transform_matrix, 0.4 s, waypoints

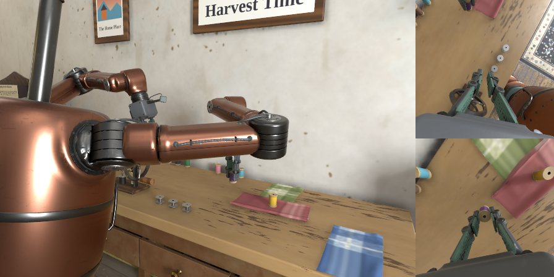R 634 -302 78, 1 -1 -100, -49 -87 0, 28. L 442 -79 184, 9 -32 -94, -97 -26 0, 16. Camera -314 -763 407, 84 51 -18, 52 -85 2
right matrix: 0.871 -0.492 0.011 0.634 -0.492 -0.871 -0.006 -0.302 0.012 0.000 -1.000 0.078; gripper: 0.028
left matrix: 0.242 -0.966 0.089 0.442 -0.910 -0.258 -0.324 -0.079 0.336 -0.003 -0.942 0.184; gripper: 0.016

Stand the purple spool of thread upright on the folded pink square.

right matrix: 0.866 -0.500 0.010 0.609 -0.500 -0.866 -0.009 -0.361 0.013 0.003 -1.000 0.078; gripper: 0.019
